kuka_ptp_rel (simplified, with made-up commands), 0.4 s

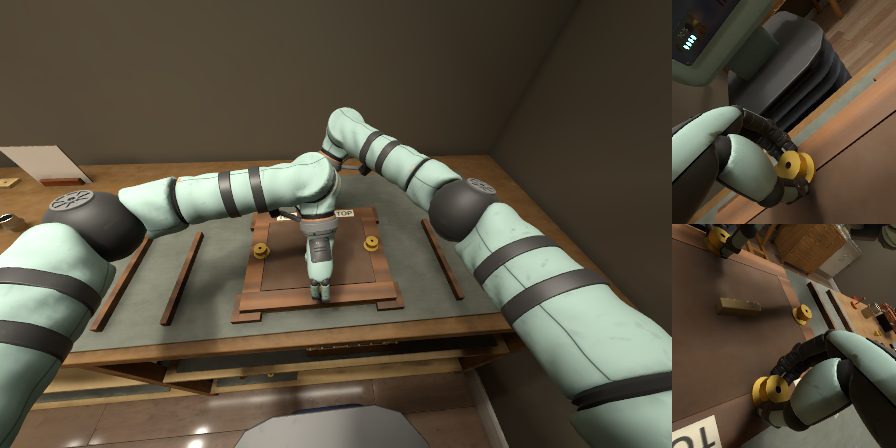R joints 92 20 -59 39 146 -109 -52, 584 -1 57, 1 0 -100, -55 84 -1, 24, tips 13 20 104, 20 57 105, 6 57 106. L joints 92 31 -72 90 159 -113 -58, 385 -2 56, 0 0 -100, 99 10 0, 24, tips 12 -20 104, 20 -57 105, 5 -56 106. Torso joints 186. Base. Camera 184 -9 461, 66 -8 -75, -9 -100 2

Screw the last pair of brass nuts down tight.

R: PTP_REL {A1 -5.66, A2 8.52, A3 1.40, A4 19.42, A5 -13.59, A6 18.78, A7 17.27}
R: GRIP(7.8)
R: SET_thumb({thumb_x 0.7, thumb_y 7.9, thumb_z -1.3})
R: SET_index({index_x -0.2, index_y -2.0, index_z -0.7})
R: SET_middle({middle_x -0.9, middle_y -2.4, middle_z -1.6})
L: PTP_REL {A1 -3.84, A2 5.82, A3 2.70, A4 6.58, A5 -9.74, A6 15.62, A7 10.68}
L: GRIP(34.4)
L: SET_thumb({thumb_x 0.7, thumb_y 3.9, thumb_z 0.1})
L: SET_index({index_x 0.2, index_y -5.5, index_z 0.1})
L: SET_middle({middle_x 0.0, middle_y -6.3, middle_z 0.3})
SET_torso({t1 0.8})
